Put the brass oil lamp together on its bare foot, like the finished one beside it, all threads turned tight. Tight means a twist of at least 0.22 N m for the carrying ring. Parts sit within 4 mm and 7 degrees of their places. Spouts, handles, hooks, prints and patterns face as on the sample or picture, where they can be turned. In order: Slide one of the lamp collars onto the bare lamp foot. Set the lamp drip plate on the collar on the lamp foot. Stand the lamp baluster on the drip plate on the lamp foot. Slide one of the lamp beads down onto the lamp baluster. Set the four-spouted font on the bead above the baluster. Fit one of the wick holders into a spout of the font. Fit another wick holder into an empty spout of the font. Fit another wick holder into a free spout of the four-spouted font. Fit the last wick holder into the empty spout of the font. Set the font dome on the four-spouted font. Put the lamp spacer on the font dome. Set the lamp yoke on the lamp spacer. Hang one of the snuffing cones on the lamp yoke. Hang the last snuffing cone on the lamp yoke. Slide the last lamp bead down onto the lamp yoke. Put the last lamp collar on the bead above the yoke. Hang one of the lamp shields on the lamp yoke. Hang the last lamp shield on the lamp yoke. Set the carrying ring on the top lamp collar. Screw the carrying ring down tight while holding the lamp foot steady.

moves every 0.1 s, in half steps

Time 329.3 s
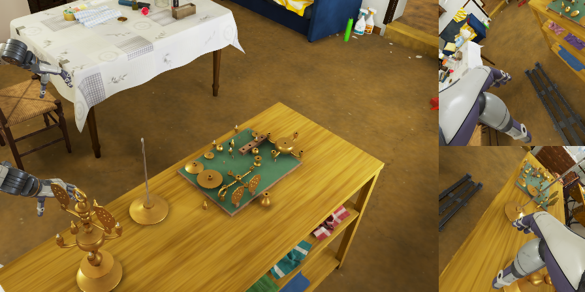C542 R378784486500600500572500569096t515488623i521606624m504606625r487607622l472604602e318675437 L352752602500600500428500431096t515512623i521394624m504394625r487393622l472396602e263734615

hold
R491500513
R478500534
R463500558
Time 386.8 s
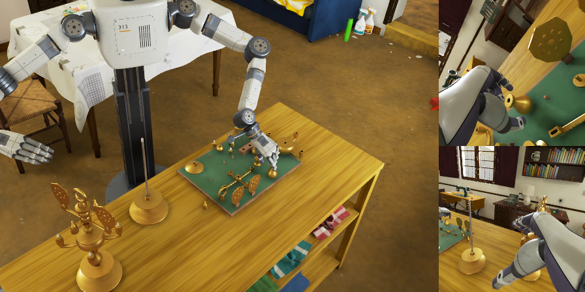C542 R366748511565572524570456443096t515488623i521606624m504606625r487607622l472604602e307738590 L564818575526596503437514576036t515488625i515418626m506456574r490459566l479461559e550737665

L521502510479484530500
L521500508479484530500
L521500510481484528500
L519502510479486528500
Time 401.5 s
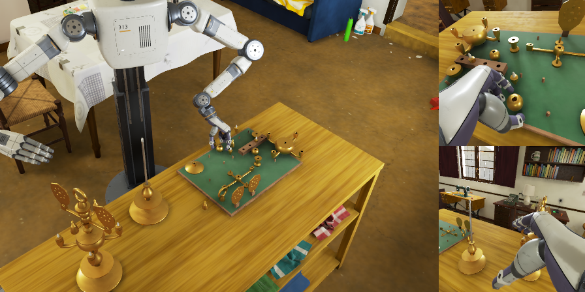C542 R366748511565572524570456443096t515488623i521606624m504606625r487607622l472604602e307738590 L514830613493588453401500515028t515483624i515423625m506456574r490460566l479461560e545750689

Lt500495500i500505500
hold
Li500505500
Lt500497500i500505500
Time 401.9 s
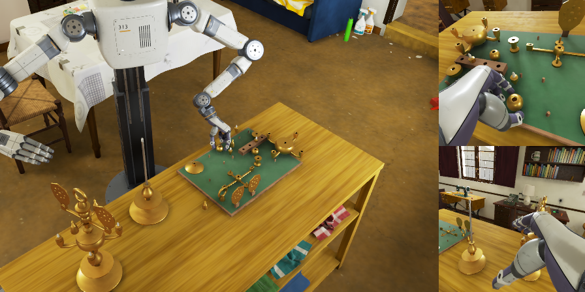C542 R366748511565572524570456443096t515488623i521606624m504606625r487607622l472604602e307738590 L514830613493588453401500515021t515479624i515428625m506456574r490460566l479461560e545750689

Lt500497500i500505500
Li500505500
Lt500497500i500502500
Lt499500500
Lt500496500i500505499m500500499l500500499
Lt500492498i501510497m500500497r500500497l501500497
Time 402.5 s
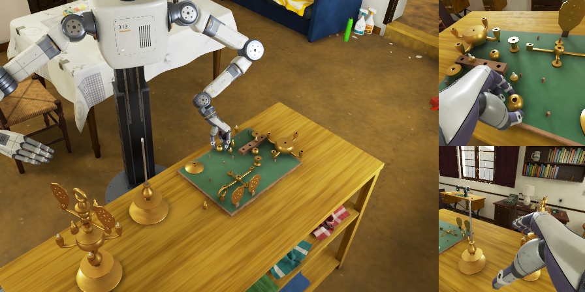C542 R366748511565572524570456443096t515488623i521606624m504606625r487607622l472604602e307738590 L514830613493588453401500515017t515476624i515432625m506456574r490460565l478461559e545750689

Lt501489498i502512497
Lm500500497r500500497l501499497
L500492500t501489498i501511498m500500497r500500497l501499497
L500476500m500500497
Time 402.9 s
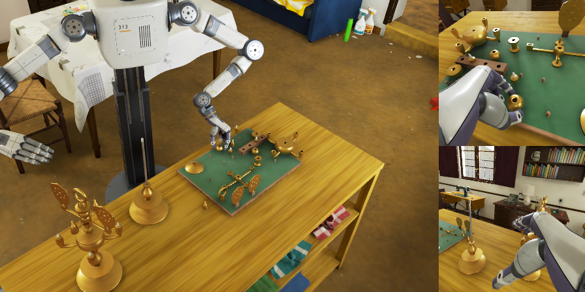C542 R366748511565572524570456443096t515488623i521606624m504606625r487607622l472604602e307738590 L514829613493588453401500515016t515476624i516433625m506456570r490460561l479460555e545750689

L500452496i501511497m500500497r500500497l500500498
L497428494500502500500
L486414482500506500500m500500497r500499497l500500498
L470410464500514500500e512476481
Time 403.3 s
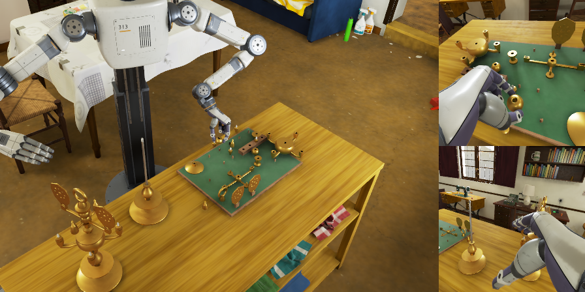C542 R366748511565572524570456443096t515488623i521606624m504606625r487607622l472604602e307738590 L513817612492588454401500516016t515476624i515434625m506456567r490460559l479460553e548745690

L458416447500518500500t501488497m500500497l500499498e508490463
L451424436500522500500e503498452
L447428432500524500500m500499498r500499499l500499499e496506445
L447426430500524500500e495504439
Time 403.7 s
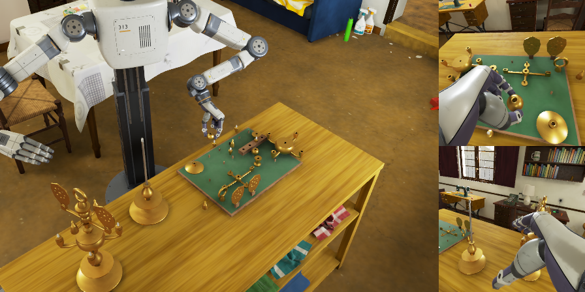C542 R366748511565572524570456443096t515488623i521606624m504606625r487607622l472604602e307738590 L502800598485588456405500532016t515476624i515433625m506456563r490459557l478459551e549744681

L447428434500522500500e493502435
L447428432498524500500r499499499l500499499e492498431
L447428432498524500500
L449428432500524500500
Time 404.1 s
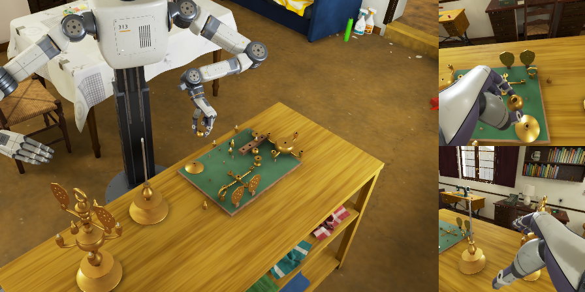C542 R366748511565573524570456443096t515488623i521606624m504606625r487607622l472604602e307738590 L492785585478588458412500547016t515476624i515433625m506455563r490458556l478458551e547744668

L447426432500524502500
L447428432500522502500
L447428432498522500500e481478421
L447428432500524500500e479470421
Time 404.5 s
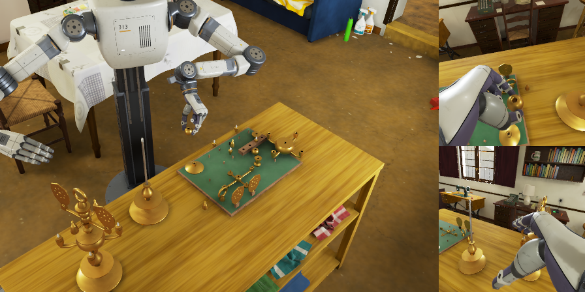C542 R366748511565573524570456443096t515488623i521606624m504606625r487607622l472604602e307738590 L481771571472588462420500560016t515476624i515433625m506455563r490458556l478458551e543742652

L447428432500524500500e476468425
L447426432500524500500e472468426
L447426432498522500500e470466428
L447426432498522500500e467464432
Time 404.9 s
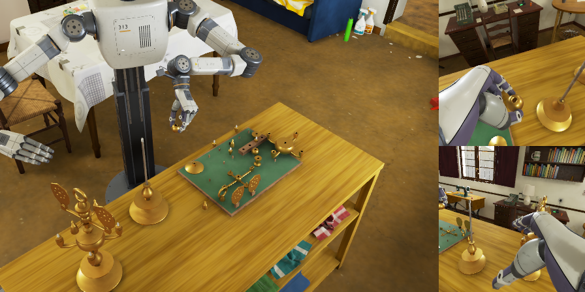C542 R366748511565573524570456443096t515488623i521606624m504606625r487607622l472604602e307738590 L470757558466588468431500573016t515476624i515433625m506455563r490458556l478458551e538735637

L447428434500522500500e465464436
L447428434500524502500e462460440
L445432432500524502500
L446434428498522500500
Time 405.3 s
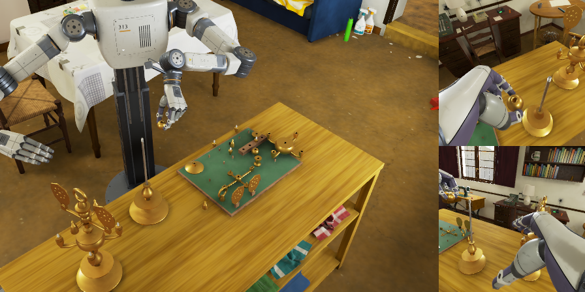C542 R366748511565573524570456443096t515488623i521606624m504606625r487607622l472604602e307738590 L459743544461588474444499583016t515476624i515433625m506455563r490458556l478458551e531728624

L442448425498518500500
L440466425498514500500
L447486434500510500500
L459500449e455486467
